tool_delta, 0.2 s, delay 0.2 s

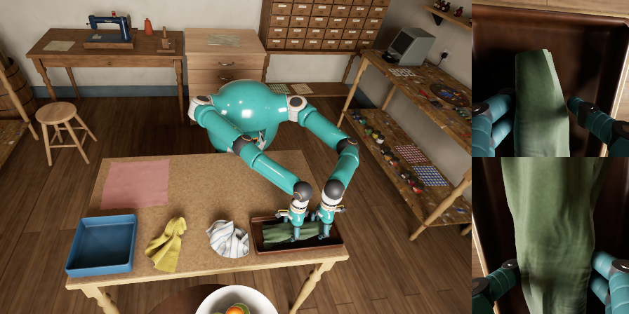R 288 973 596, 2 100 -10, -12 10 99, 37, tips 0 -27 146, 12 27 147, -12 26 147. L 403 973 611, 0 99 -11, 14 -11 -98, 36, tips 0 27 145, 12 -26 146, -12 -26 146. Base. Camera 1000, 5 69 72, 100 -7 0

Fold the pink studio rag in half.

R500501498499500500512t500494500i500506500m500506500 L500500498501500500514t500507500i500492500m500492500 B500500500
